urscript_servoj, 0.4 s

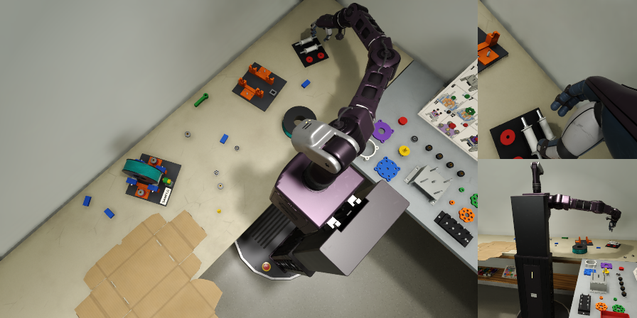R joints 47 78 -61 49 123 -49 -55, 438 -590 171, -1 0 -100, 99 15 -1, 40, tips 13 13 104, 20 65 105, 5 66 105, -8 34 56, -18 33 50. Torso joints 782. Base. Camera 45 253 1305, 21 -20 -96, -70 -71 -1
servoj([0.8131, 1.3564, -1.0618, 0.8552, 2.1458, -0.8526, -0.9644])
rq_move(128)
set_thumb([0.013, 0.013, 0.104])
set_index([0.020, 0.065, 0.105])
set_middle([0.005, 0.066, 0.105])
set_ring([-0.008, 0.034, 0.056])
set_little([-0.018, 0.033, 0.050])
set_torso([0.782])
set_base([0.000, 0.000, 0.0000])

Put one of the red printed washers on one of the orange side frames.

servoj([0.8640, 1.3590, -1.1419, 0.8483, 2.1849, -0.8417, -0.9811])
set_middle([0.005, 0.066, 0.106])
set_torso([0.742])
